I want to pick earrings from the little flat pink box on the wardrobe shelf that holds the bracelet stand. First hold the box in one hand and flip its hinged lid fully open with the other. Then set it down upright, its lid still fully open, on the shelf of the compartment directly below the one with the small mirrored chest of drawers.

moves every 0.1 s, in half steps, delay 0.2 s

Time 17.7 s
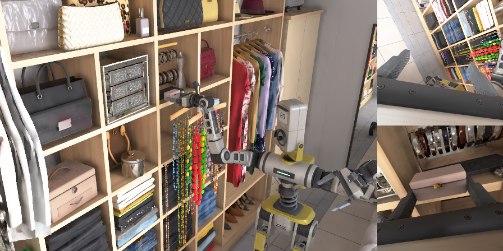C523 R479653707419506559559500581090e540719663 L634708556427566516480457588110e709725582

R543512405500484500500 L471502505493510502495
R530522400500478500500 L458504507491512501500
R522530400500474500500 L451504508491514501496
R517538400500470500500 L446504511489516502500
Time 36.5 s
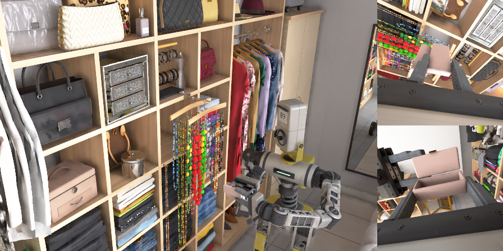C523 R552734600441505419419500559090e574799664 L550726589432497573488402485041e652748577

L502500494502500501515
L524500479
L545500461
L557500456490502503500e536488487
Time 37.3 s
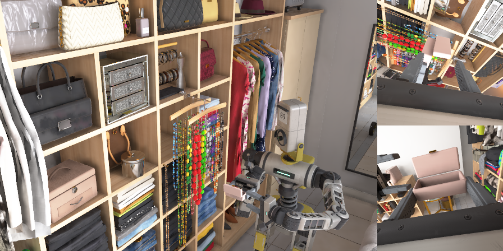C523 R550733600440503420420501560090e573800664 L564726579433503574493400498060e659745574

R406496514500524500500 L521504494464504511504
R401496519500526500500e461488508 L523504493464504511500
R395496521500528500500e459488509 L523504493464506511500
R394496525500528500500e462486506 L521504494464506511500
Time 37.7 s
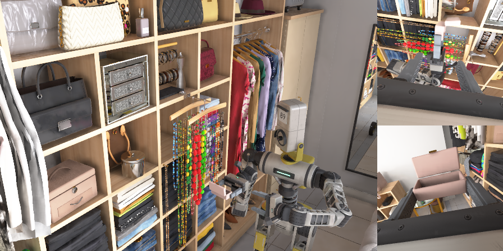C523 R531733603427504431431501573090e566798665 L569727578435518573501403525064e662741574

R395496528500528500500e465486505 L522504493466506512503
R397496528500530500500e465484505 L523502493466504512500
R399496531500532500500e465482503 L523502493464504511500
R400496533502532501500e465478503 L522504491465504509500
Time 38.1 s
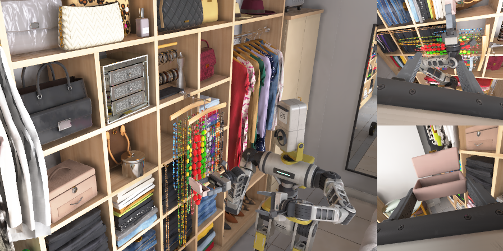C523 R507732608414504449449501586090e558795667 L574728576435531569511414549067e666738573

R399496535502530501500 L522502491465506509504
R400494538500532500500 L522502493464506511500
R404494539500532500500 L522502491466504512500
R406496540500532500500e465468503 L522502491466504512500
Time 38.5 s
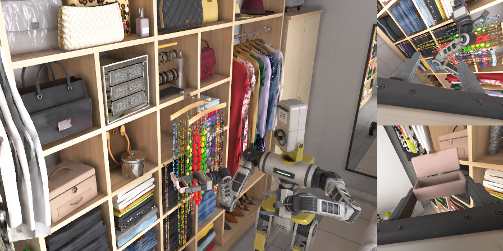C523 R484731616404505472472500596090e551790667 L578728574435544562520431570071e671736573

R410496541500532500500e463464502 L520502490467506510503
R419496540500532500500e468464500 L517502493470504509500
R431496534500528500500e473464497 L517502493474504508500
R443494529500524500500 L515500493478504507500
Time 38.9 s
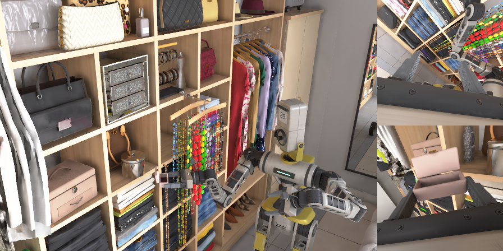C523 R464730625400505496496500600090e543782667 L583729572433553551527453584074e676735573

R451496525500520500500 L513500494481502506500
R459498522500516500500
R469498517500514500500 L503500499497500501500
R484498509 L500500500
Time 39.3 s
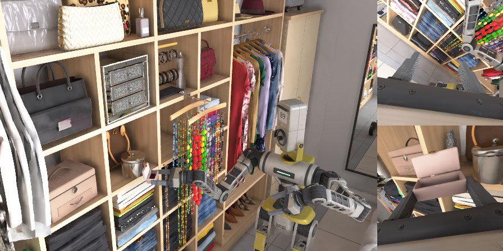C523 R453729631401505512512500599090e539775666 L586729571431557545530465589074e680734573

hold
hold
hold
R477510505
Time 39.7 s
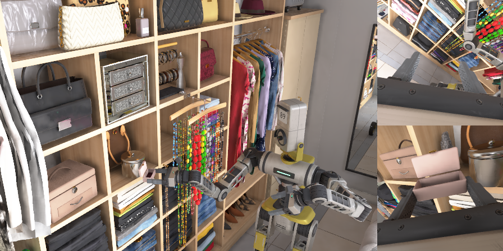C523 R451729632401505515515500599090e538774666 L586729571431556545530466589074e680734573

R452520509
R436526514
R432530515500498500500
R427530515e473480523
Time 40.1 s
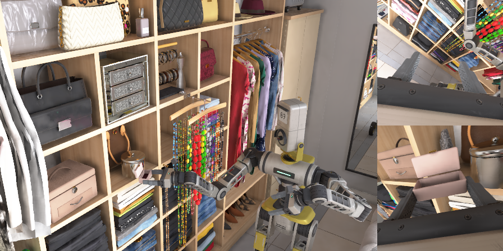C523 R442733634401505516516500599090e536772668 L585729571431556545530465589074e680734573

R427530515e471472522
R430528518500498500500
R437526518
R442522520
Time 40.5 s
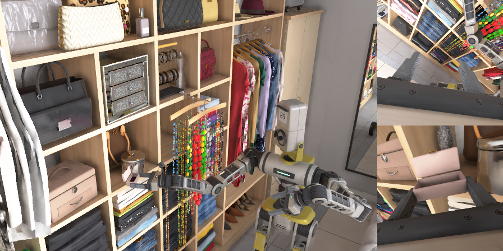C523 R426739637401505515515500599090e530766672 L585729571431556545530465589074e680734573

R450516521500498500500
R457512521
R464510519
R471510516
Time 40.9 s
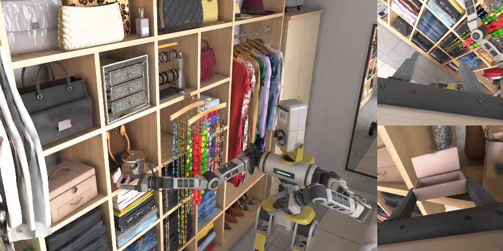C523 R415743642401505514514500599090e526758675 L585729571431556545530465589074e680734573

R479512512
R487512508
R494512504
R499508502
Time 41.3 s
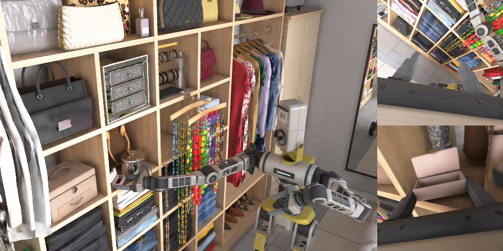C523 R410746645401505514514500599090e525751675 L586729571431556545530465589074e680734573

R500504500
hold
hold
R500502500500500500510
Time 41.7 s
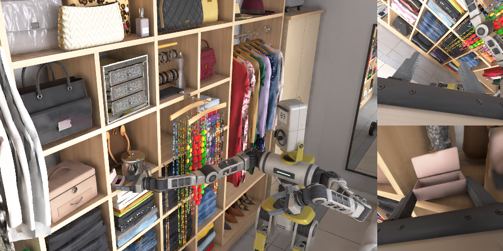C523 R410747645401505514514500599090e525752676 L586729571431556545530465589074e680734573

R500502500500500500508
R500500500
R500498500
R503498499
